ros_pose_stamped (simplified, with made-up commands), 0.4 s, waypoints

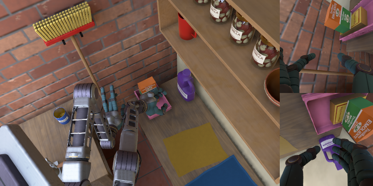R 681 651 181, 68 24 -69, 5 93 37, 48, tips 0 -39 232, 37 36 234, 0 36 234, -37 36 234. L 412 804 168, 54 81 -23, 17 -38 -91, 90, tips 0 61 232, 37 -164 207, 0 -58 235, -37 -164 207. Camera 338 -171 1798, 12 50 -85, 89 -44 -13
right_pose: {position: {x: 0.6810, y: 0.6506, z: 0.1813}, orientation: {x: 0.095, y: 0.915, z: 0.167, w: 0.354}}
right_gripper: {position: 0.0476}
right_thumb: {thumb_x: 0.0000, thumb_y: -0.0394, thumb_z: 0.2320}
right_index: {index_x: 0.0368, index_y: 0.0365, index_z: 0.2344}
right_middle: {middle_x: 0.0000, middle_y: 0.0365, middle_z: 0.2344}
right_ring: {ring_x: -0.0368, ring_y: 0.0365, ring_z: 0.2344}
left_pose: {position: {x: 0.4125, y: 0.8037, z: 0.1675}, orientation: {x: -0.780, y: 0.088, z: -0.283, w: 0.551}}
left_gripper: {position: 0.0905}
left_thumb: {thumb_x: 0.0000, thumb_y: 0.0610, thumb_z: 0.2319}
left_index: {index_x: 0.0368, index_y: -0.1639, index_z: 0.2066}
left_middle: {middle_x: 0.0000, middle_y: -0.0578, middle_z: 0.2345}
left_ring: {ring_x: -0.0368, ring_y: -0.1639, ring_z: 0.2066}

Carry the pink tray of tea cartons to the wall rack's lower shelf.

right_pose: {position: {x: 0.6809, y: 0.6505, z: 0.1088}, orientation: {x: 0.095, y: 0.915, z: 0.168, w: 0.354}}
right_gripper: {position: 0.0477}
right_thumb: {thumb_x: 0.0000, thumb_y: -0.0391, thumb_z: 0.2322}
right_index: {index_x: 0.0369, index_y: 0.0373, index_z: 0.2342}
right_middle: {middle_x: 0.0000, middle_y: 0.0373, middle_z: 0.2342}
right_ring: {ring_x: -0.0369, ring_y: 0.0373, ring_z: 0.2342}
left_pose: {position: {x: 0.4122, y: 0.8037, z: 0.0944}, orientation: {x: -0.780, y: 0.088, z: -0.283, w: 0.551}}
left_gripper: {position: 0.0900}
left_thumb: {thumb_x: 0.0000, thumb_y: 0.0607, thumb_z: 0.2319}
left_index: {index_x: 0.0369, index_y: -0.1646, index_z: 0.2070}
left_ring: {ring_x: -0.0369, ring_y: -0.1646, ring_z: 0.2070}
